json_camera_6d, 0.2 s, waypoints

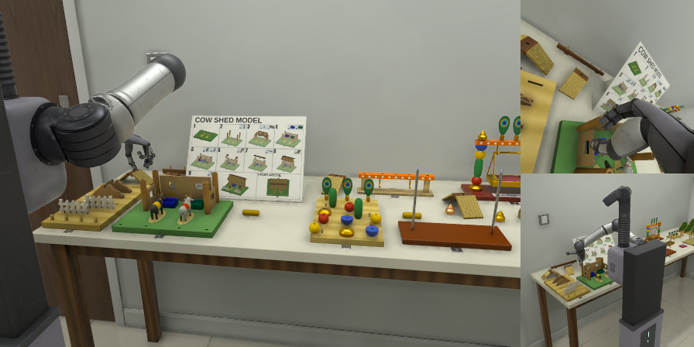R -367 -25 1300, 5 95 31, 79 -23 57, 24, tips 13 21 105, 20 57 105, 5 57 105, -8 34 55. Base. Camera 1296, -3 -95 -32
{"arm": {"position": [-0.367, -0.025, 1.300], "rotation": [-0.616, -0.209, 0.760, 0.786, -0.229, 0.574], "gripper": 0.024, "thumb": [0.013, 0.021, 0.105], "index": [0.020, 0.057, 0.105], "middle": [0.005, 0.057, 0.105], "ring": [-0.008, 0.034, 0.055]}, "base": [0.000, 0.000, 0.000]}

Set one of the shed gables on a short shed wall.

{"arm": {"position": [-0.403, -0.033, 1.328], "rotation": [-0.760, -0.169, 0.627, 0.648, -0.271, 0.712], "gripper": 0.023, "thumb": [0.013, 0.022, 0.104], "index": [0.020, 0.057, 0.105], "middle": [0.006, 0.058, 0.105], "ring": [-0.008, 0.034, 0.055]}, "base": [0.000, 0.000, 0.000]}
